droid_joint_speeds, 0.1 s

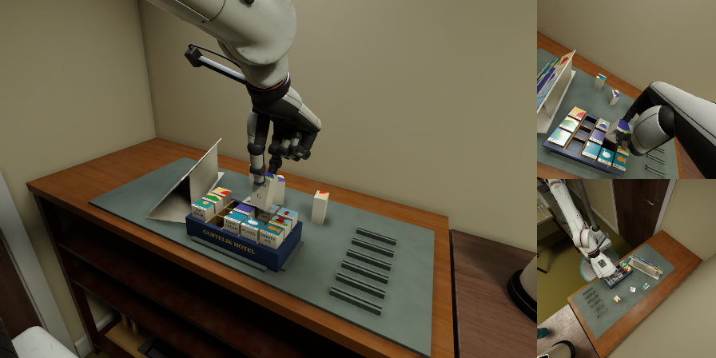R joints 11 -11 120 2 44 -25, 548 -34 177, -4 10 -99, 100 -7 -5, 12, tips 21 43 176, 22 90 178, 10 64 90, -15 60 80, -31 60 72. Torso joints 412. Base. Camera 80 -277 436, 79 40 -46, 47 -88 5

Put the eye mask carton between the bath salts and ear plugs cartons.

[0.16, -0.02, 0.02, 0.23, 0.13, -0.47, 1.00, 0.000, 0.000, 0.000, 0.000, 0.000, 0.000, 0.000, 0.000, 0.000, 0.000, 0.000, 0.000, 0.000, 0.000, 0.000, 0.000, 0.000, 0.000, 0.00]
